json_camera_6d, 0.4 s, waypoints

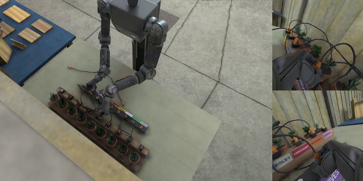R -339 19 1444, -4 100 -3, -100 -4 -5, 1, tips 15 29 90, 15 49 91, 5 38 53, -8 36 46, -19 35 42. L -257 170 1273, -79 60 12, -53 -77 36, 0, tips 16 -31 89, 15 -49 92, 6 -38 53, -9 -37 47, -19 -35 43. Base. Camera 1314, 0 -50 -87
{"right": {"position": [-0.339, 0.019, 1.444], "rotation": [0.048, -0.029, -0.998, -0.998, -0.037, -0.047], "gripper": 0.001, "thumb": [0.015, 0.029, 0.090], "index": [0.015, 0.049, 0.091], "middle": [0.005, 0.038, 0.053], "ring": [-0.008, 0.036, 0.046], "little": [-0.019, 0.035, 0.042]}, "left": {"position": [-0.257, 0.170, 1.273], "rotation": [-0.306, -0.217, -0.927, -0.534, -0.767, 0.356], "gripper": 0.000, "thumb": [0.016, -0.031, 0.089], "index": [0.015, -0.049, 0.092], "middle": [0.006, -0.038, 0.053], "ring": [-0.009, -0.037, 0.047], "little": [-0.019, -0.035, 0.043]}, "base": [0.000, 0.000, 0.000]}

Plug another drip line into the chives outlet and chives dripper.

{"right": {"position": [-0.338, 0.020, 1.445], "rotation": [0.047, -0.030, -0.998, -0.998, -0.036, -0.046], "gripper": 0.000, "thumb": [0.018, 0.051, 0.075], "index": [0.020, 0.028, 0.076], "middle": [0.005, 0.037, 0.053], "ring": [-0.009, 0.036, 0.047], "little": [-0.019, 0.035, 0.043]}, "left": {"position": [-0.257, 0.165, 1.265], "rotation": [-0.305, -0.219, -0.927, -0.534, -0.766, 0.357], "gripper": 0.000, "thumb": [0.016, -0.041, 0.084], "index": [0.017, -0.037, 0.085], "middle": [0.006, -0.038, 0.052], "ring": [-0.009, -0.037, 0.046], "little": [-0.018, -0.036, 0.042]}, "base": [0.000, 0.000, 0.000]}
